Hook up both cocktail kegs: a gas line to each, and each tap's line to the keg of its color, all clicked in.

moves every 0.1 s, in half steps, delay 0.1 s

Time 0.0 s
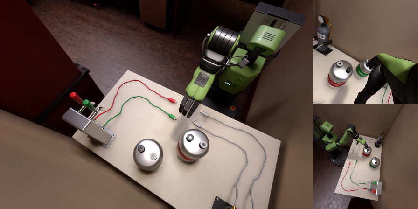C564 R535623311500600500443500418096t515488623i521606624m504606625r487607622e566633369

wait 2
Ri501500500r500489501
Ri502500500m501500500r500458494
Ri502500500m502500500r502437467
Rm502500500r503449447
Rr502478457
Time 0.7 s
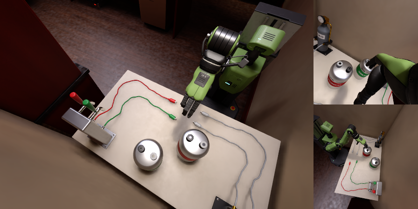C564 R535623311500600500443500418096t515488623i523605624m505606625r488563613e566633369

Rr501496479
Rr500499493
Rt500501500i501498501m500499500r500500495
R486496503496502500500t500509501i500488501m500491500
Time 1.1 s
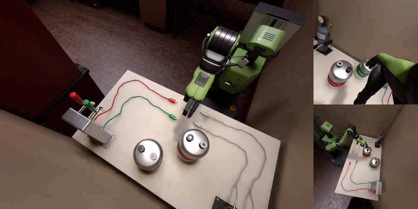C564 R535623311500600500443500418096t515488623i523606624m506606625r490539569e566633369

R461490508489504501500t500511501i500486501m500488500
R431486520483508503500t500514501i500488500m500488500
R409484530478512506500t500512500i500490499m500488500
R394486544472518507500t500513500i500489500m500488500
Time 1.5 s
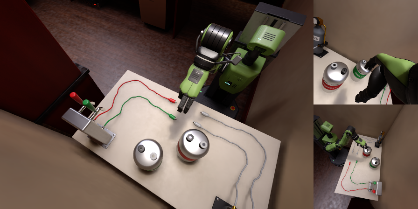C564 R527621312499600493441494420079t515499624i523591626m506595625r490540566e562634371

R387490556467524511500t500513500i500488500m500488500
R391498571465528515500t500512500i500493500m500488500
R403506580466530517500t500503500i500495500m500495500
R417514590466534517500t500502500i500496500m500495500
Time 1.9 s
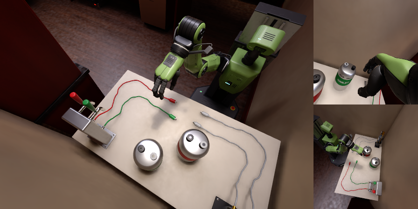C564 R502619325486594469429469437047t515516624i523578625m506578625r490540566e542651373

R426522601465538520500t500502500m500497500
R434534611466542521500t500510499i500496500m500494499r500500499
R445544615466544521500t500501500i500499500m500499500r501500500
R456556614468544525500t499500500r501500500
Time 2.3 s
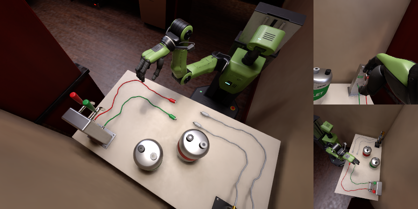C564 R487622342466583455422448464040t515519624i523574625m506574625r490540566e531667377

R464568612470544528500t500498500r500500501
R475578594475540533500i500501500
R487584567484530537500
R501590538491518537500
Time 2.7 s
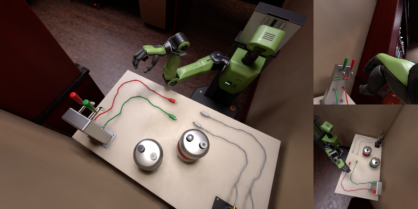C564 R479635364436562454430429502039t515520624i523574625m506574625r490540566e518695394

R514602504500504532500
R522612478509492525500
R530616456516482516500
R534614446518474511500
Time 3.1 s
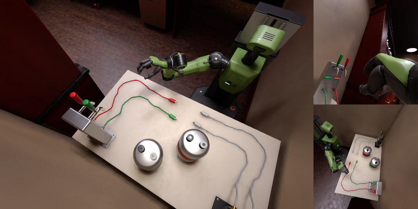C564 R480655368421544457449414506040t515520624i523574625m506574625r490540566e517719423

R535606444516472507500
R530594447514472504500
R526580453513474502500
R522570462510478501500
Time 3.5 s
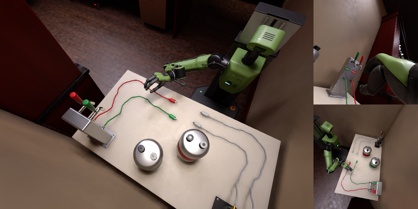C564 R487676357427544448456411487040t515520624i523574625m506574625r490540566e523728439

R519554473506482499500
R514538481504486500500
R508522489
hold
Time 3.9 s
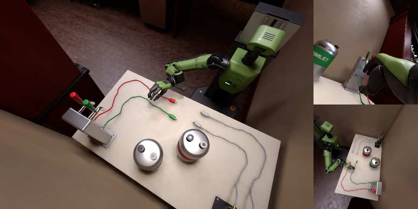C564 R491687350434546441459412477040t515520624i523574625m506574625r490540566e526731444

hold
hold
hold
R500494500
R500484500e500486500
